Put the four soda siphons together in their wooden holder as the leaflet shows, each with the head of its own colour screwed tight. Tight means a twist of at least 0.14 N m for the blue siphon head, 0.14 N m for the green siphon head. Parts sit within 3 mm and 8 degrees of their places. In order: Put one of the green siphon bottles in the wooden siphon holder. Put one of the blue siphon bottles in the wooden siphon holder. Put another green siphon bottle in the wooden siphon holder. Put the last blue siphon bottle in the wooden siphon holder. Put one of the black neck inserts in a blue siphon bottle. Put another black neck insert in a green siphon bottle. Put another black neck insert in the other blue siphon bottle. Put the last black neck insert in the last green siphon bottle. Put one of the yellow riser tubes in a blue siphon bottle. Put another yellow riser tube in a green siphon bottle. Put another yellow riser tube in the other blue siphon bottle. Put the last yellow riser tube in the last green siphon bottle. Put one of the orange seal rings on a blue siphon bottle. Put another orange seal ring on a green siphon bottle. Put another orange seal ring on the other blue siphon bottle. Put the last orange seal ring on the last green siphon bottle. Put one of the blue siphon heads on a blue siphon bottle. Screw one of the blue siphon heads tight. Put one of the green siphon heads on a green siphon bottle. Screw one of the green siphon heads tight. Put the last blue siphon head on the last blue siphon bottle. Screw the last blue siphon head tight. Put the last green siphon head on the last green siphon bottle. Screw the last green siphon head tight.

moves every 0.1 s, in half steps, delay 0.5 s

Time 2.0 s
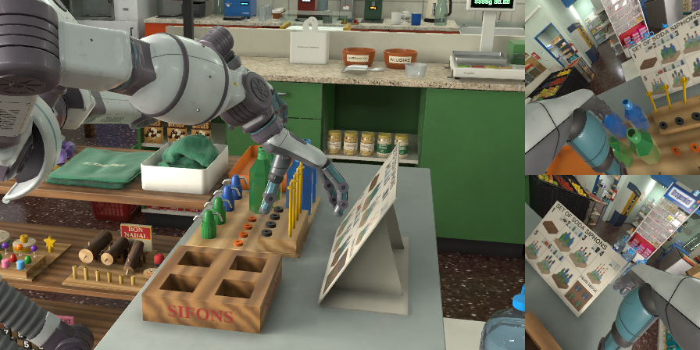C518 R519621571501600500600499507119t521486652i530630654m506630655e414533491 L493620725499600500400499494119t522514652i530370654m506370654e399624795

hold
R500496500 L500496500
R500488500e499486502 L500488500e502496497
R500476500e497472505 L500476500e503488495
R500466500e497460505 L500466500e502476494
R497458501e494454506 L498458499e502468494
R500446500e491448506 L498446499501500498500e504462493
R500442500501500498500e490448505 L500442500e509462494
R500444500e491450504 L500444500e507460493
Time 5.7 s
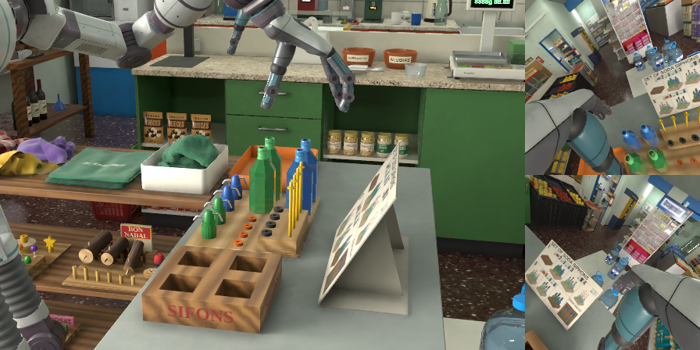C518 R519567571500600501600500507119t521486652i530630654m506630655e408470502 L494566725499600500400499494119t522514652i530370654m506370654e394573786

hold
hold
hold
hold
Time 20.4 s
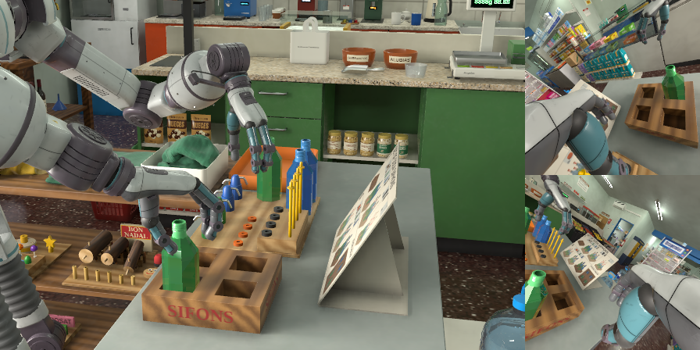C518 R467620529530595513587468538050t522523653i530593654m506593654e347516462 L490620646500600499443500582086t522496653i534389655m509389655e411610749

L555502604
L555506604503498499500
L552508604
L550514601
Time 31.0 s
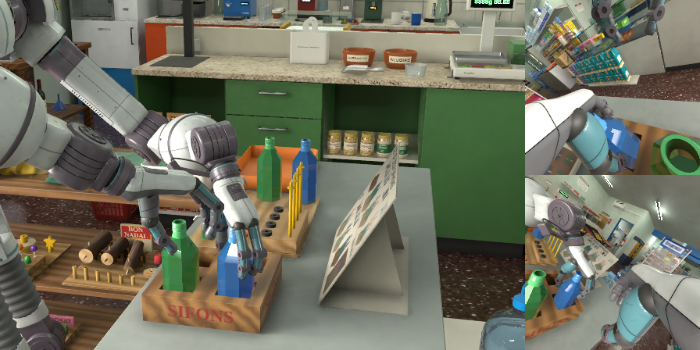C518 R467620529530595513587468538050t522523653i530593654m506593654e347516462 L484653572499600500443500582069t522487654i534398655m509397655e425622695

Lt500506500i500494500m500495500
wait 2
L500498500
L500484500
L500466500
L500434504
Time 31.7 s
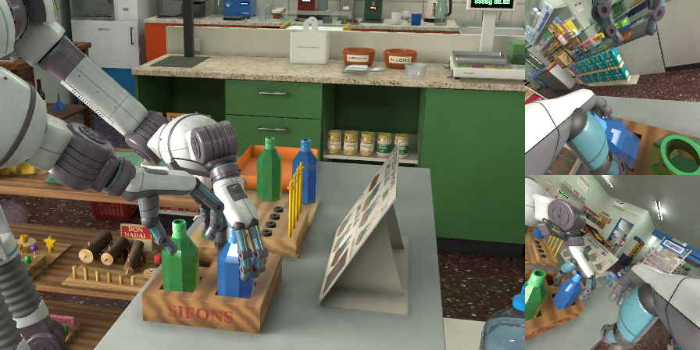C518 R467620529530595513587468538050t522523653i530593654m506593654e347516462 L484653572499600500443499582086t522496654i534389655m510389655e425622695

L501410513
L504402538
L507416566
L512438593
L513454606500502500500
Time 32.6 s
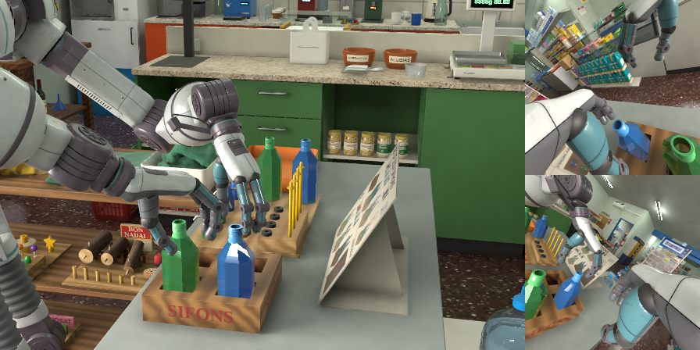C518 R467620529530595513587468538050t522523653i530593654m506593654e347516462 L485630581500600500443500582086t522496654i534389655m510389655e430615700

L514480616
L514480616
L514482616
L513486617
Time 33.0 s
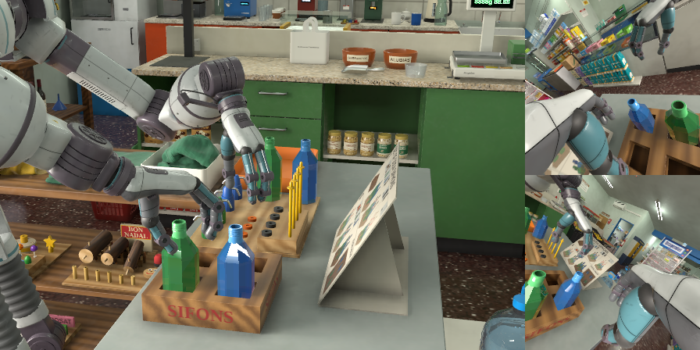C518 R467620529530595513587468538050t522523653i530593654m506593654e347516462 L487623604501600500443501582086t522496654i534389655m510389655e428612718

L512488615
L512490615
L512492615
L514494616
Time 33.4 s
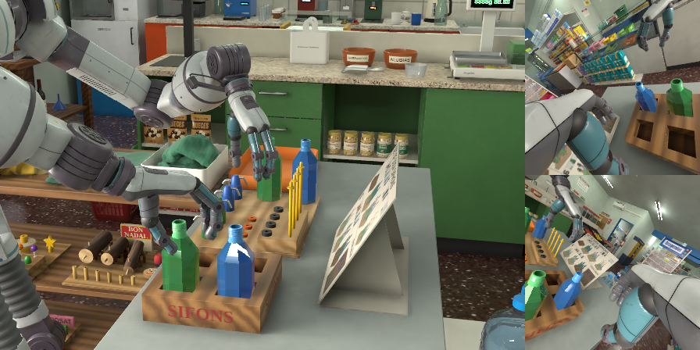C518 R467620529530595513587468538050t522523653i530593654m506593654e346516462 L490618628501600500444500583086t522496654i534389655m510389655e422608737

L512496615
L512498615
L511500616502502501500
L512502615
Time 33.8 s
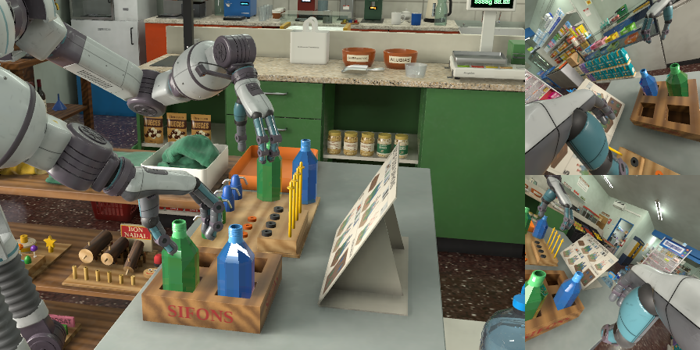C518 R467620529530595513587468538050t522523653i530593654m506593654e346516462 L493616652500600500444500583086t522496654i534389655m510389655e413603753

L514504616
L512506615499500502500
L512508615
L512510615
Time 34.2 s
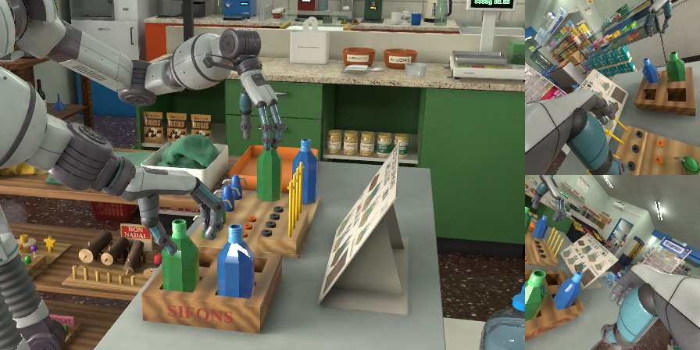C518 R467620529530595513587468538050t522523653i530593654m506593654e347516462 L495615676500600500444500583086t522496654i534389655m510389655e403598767

L510514614
L510514614
L512518612
L513524610
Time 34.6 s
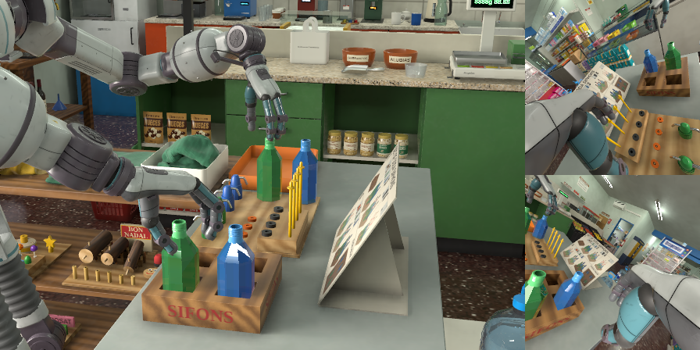C518 R467620529530595513587468538050t522523653i530593654m506593654e347516462 L498616700500600499445500583086t522496654i534389655m510389655e394593776

L510532592
L509536572
L504536543
L501532517
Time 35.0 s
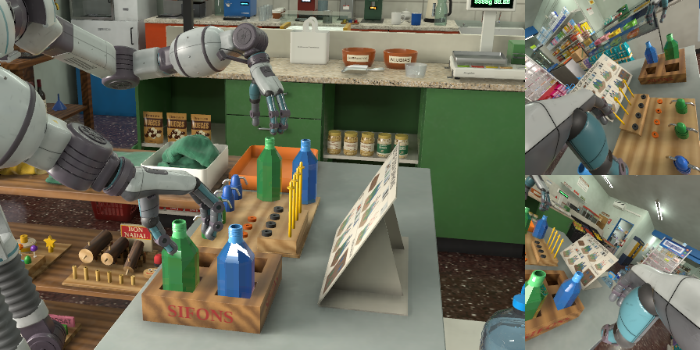C518 R467620529530595513587468538050t522523653i530593654m506593654e347516462 L500619724500600499444501583086t522496654i534389655m510389655e387590783

L501520503
hold
L500500500501502498500
hold
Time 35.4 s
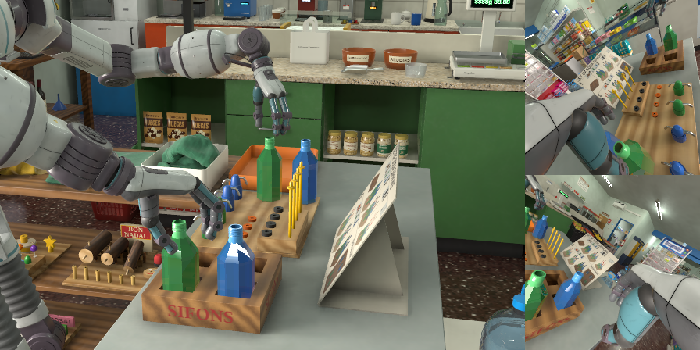C518 R467620529530595513587468538050t522523653i530593654m506593654e347516462 L502626742500600499444501583086t522496654i534389655m510389655e383588785

L500500500500500500500
hold
hold
L500516500
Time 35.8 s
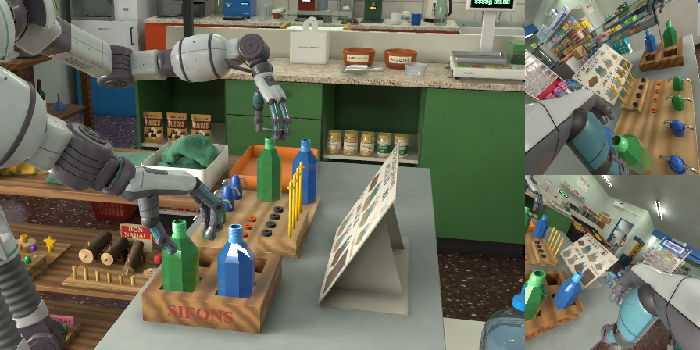C518 R467620529530595513587468538050t522523653i530593654m506593654e347516462 L502629743500600500444500583086t522496654i534389655m510389655e382589785

L500536500
L500564500e494516494
L502582501500498500500
L502586501
L500576500
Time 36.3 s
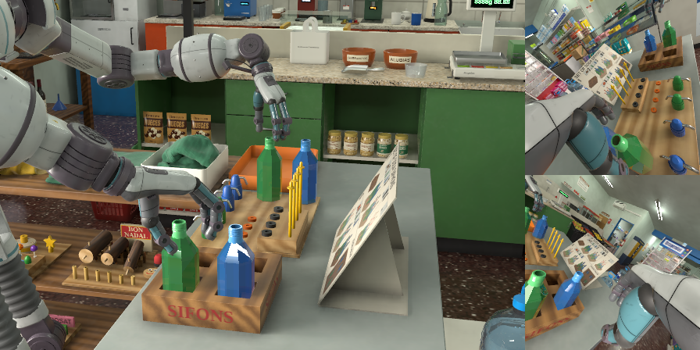C518 R467620529530595513587468538050t522523653i530593654m506593654e347516462 L502629743500600500445500583086t522496654i534389655m510389655e382589785

L500554500
L500538500
L500518500
L498510499
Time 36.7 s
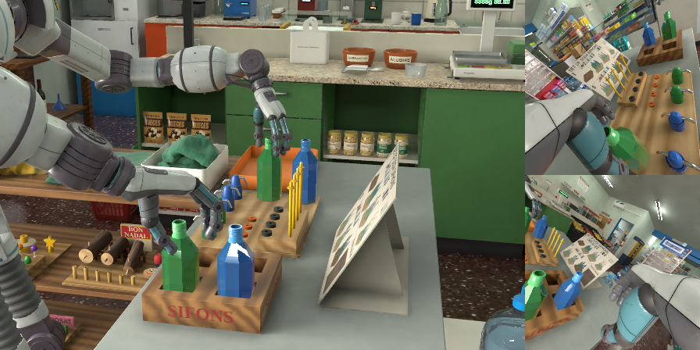C518 R467620529530595513587468538050t522523653i530593654m506593654e347516462 L502643743500600500444500583086t522496654i534389655m510389655e381593783

hold
L500500500
Lm500501500
Lt500497500i500504500m500505500
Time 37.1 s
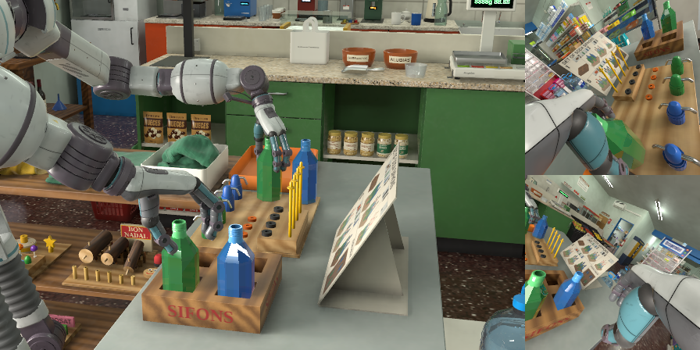C518 R467620529530595513587468538050t522523653i530593654m506593654e347516462 L503654743500600500444500583086t522496654i534389655m510389655e381597781

hold
Lt500497500i500504500m500505500
Lt500497500i500504500m500505500
Lt500497500i500504500m500505500
Lt500497500i500504500m500505500
Lt500497500i500505500m499500500
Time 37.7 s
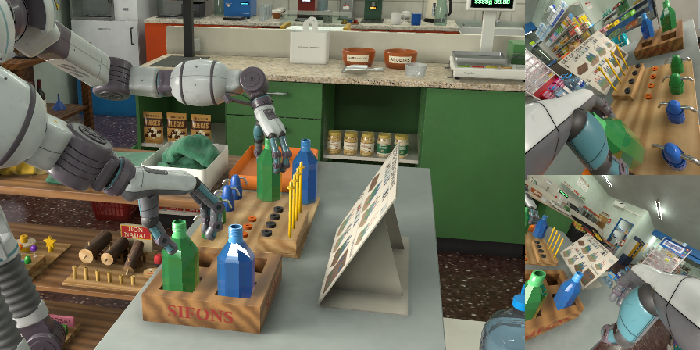C518 R467620529530595513587468538050t522523653i530593654m506593654e347516462 L502654743500600500444500583085t522495654i534390655m509391655e381598781

Lt500496500i500505500m500499500
Li500500499
Lt500499500i500501500m500502500
Lt500488499i499507499m500507498
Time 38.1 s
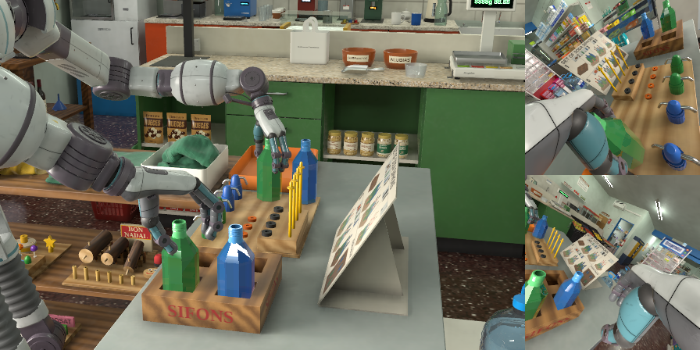C518 R467620529530595513587468538050t522523653i530593654m506593654e347516462 L502654743500600500444500583075t522491654i534395655m509397655e381598781

Lt501477497i499513499m499512497
Lt502471496i499516499m499514497
L500498500
L498482499t502470495i499518498m500516497
L499462494
L495436478
L486416455
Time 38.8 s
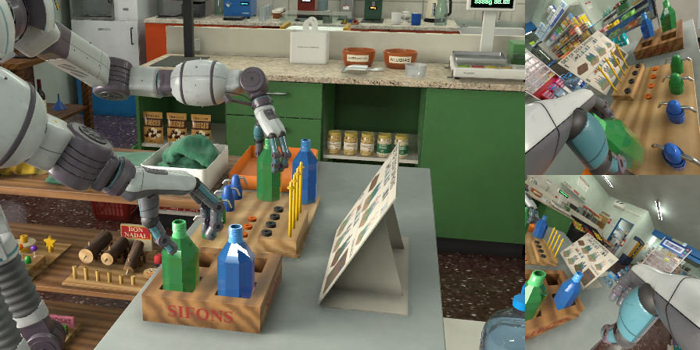C518 R467620529530595513587468538050t522523653i530593654m506593654e347516462 L502654743500600500444500583066t522486653i534399654m509399654e381598781

L477420428
L473438409
L469460397e502498501
L468466394e504500498
L468468394
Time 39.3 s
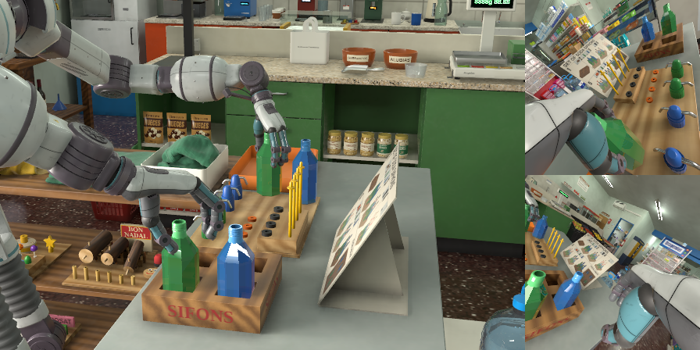C518 R467620530530595512587468538050t522523653i530593654m506593654e347516462 L502648741500600500444500583066t522486653i534400655m509400654e381596782

L466472393
L465476392
L466478393
L467478391
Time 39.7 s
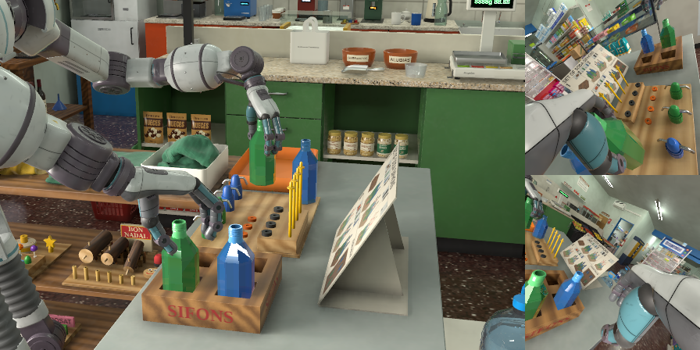C518 R467620529530595513587468538050t522523653i530593654m506593654e347516462 L496635724500600500444500583066t522486653i534400655m509400654e380594783

L466482390
L467484391
L467488391
L466490390
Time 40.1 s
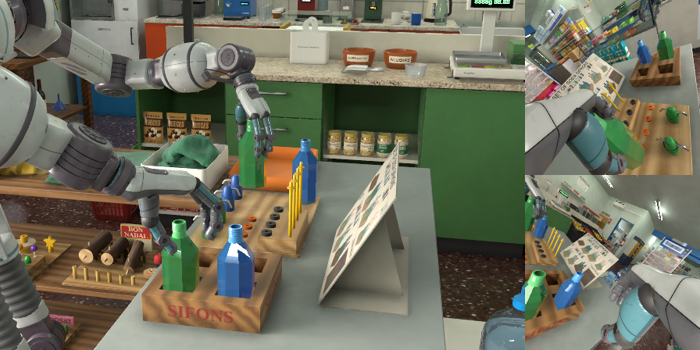C518 R467620529530595512587468538050t522523653i530593654m506593654e347516462 L489630702500600500444500583066t522486653i534400655m510400654e383596781

L466492390
L466494390
L466496390
L466498390
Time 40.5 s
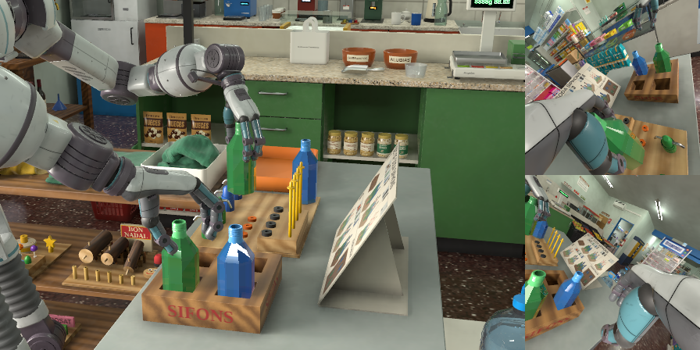C518 R467620529530595512587468538050t522523653i530593654m506593654e347516462 L483626679500600500444500583066t522486653i534400655m510400654e389601774

L466500390
L466504390
L466508390
L466512393498500499500
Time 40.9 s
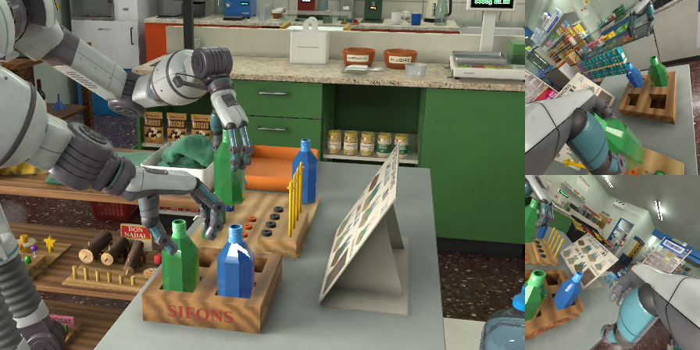C518 R467620529530595512587468538050t522523653i530593654m506593654e347516462 L476625656500600500444500583066t522486653i534400655m510400654e398608763

L467516396
L472524411
L478532431
L486534463
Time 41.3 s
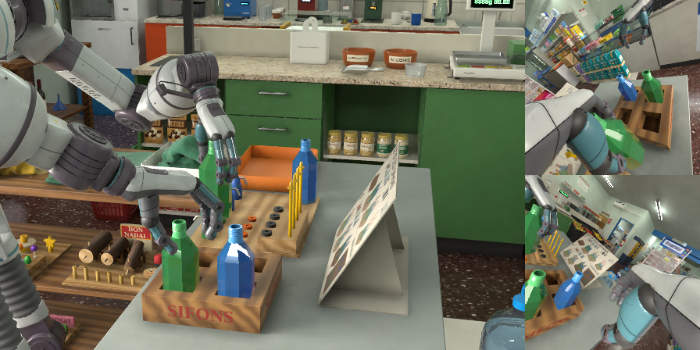C518 R467620529530595512587468538050t522523653i530593654m506593654e347516462 L469626633500600500444500583066t522486653i534400655m510400654e406615748

L494530487
L498516499
hold
hold
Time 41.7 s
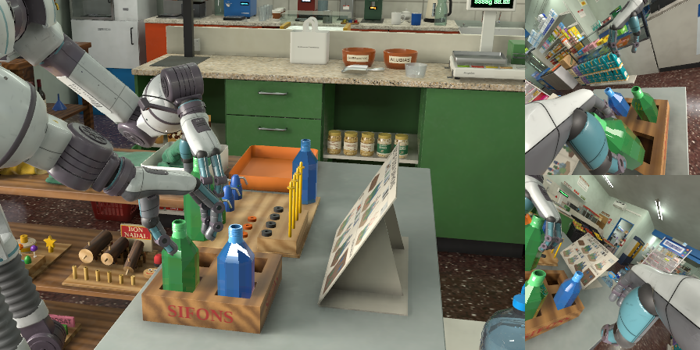C518 R467620529530595512587468538050t522523653i530593654m506593654e347516462 L462630612500600500444500583066t522486653i534400655m510400654e412621732

hold
L501508498
L503518499
L503520499
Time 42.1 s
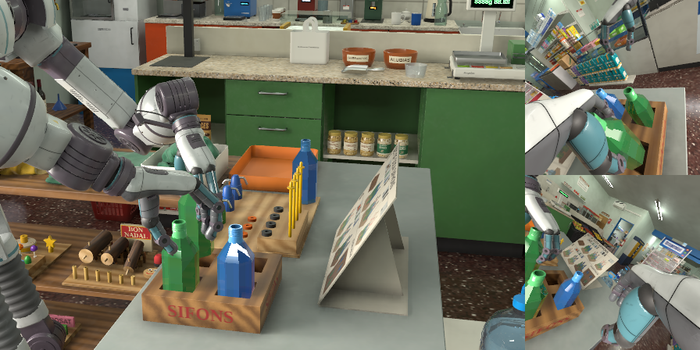C518 R467620529530595513587468538050t522523653i530593654m506593654e347516462 L460637607500600500444500583066t522486653i534400655m510400654e410625728

L500514500
L500514500
L500520500
L500530500
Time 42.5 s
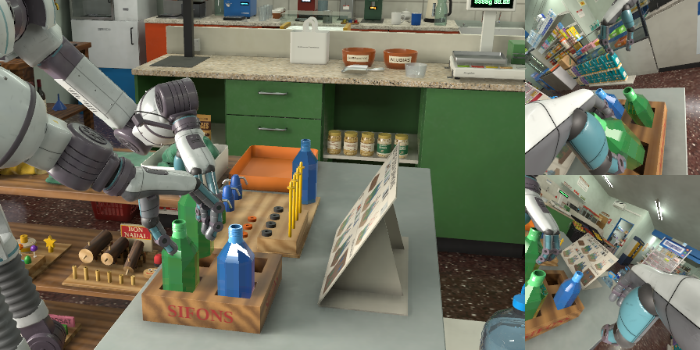C518 R467620529530595513587468538050t522523653i530593654m506593654e347516462 L460637607500600499444501583066t522486653i534400655m510400654e409625728

L500538500
L499540502
L499534502t503469495
L499524502500502500500
